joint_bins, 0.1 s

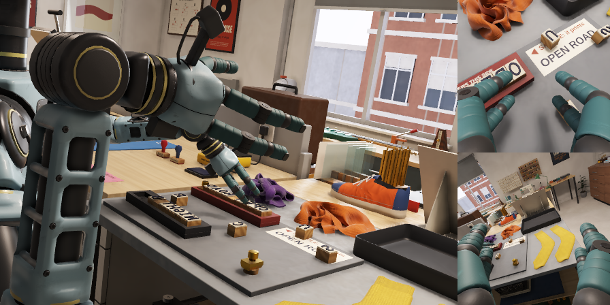R joints 21 35 48 143 -92 92 -65, 382 -293 398, 85 51 -12, 44 -82 -37, 112, tips 19 -66 131, 19 66 131, -19 66 131, -19 -66 131. L joints 17 67 -12 106 58 -58 107, 577 394 108, 70 -7 -71, -9 -100 1, 52, tips 19 34 131, 19 -34 131, -19 -34 131, -19 34 131. Torso joints 684. Base. Camera 232 -885 458, 21 96 -19, 97 -19 13

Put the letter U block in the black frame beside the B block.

128 128 128 128 128 128 128 255 128 128 128 128 128 128 128 128 128 128 128 128 148 106 115 109 102 116 146 119 128 128 128 128 128 128 128 128 128 128 128 128 128 128 128 128
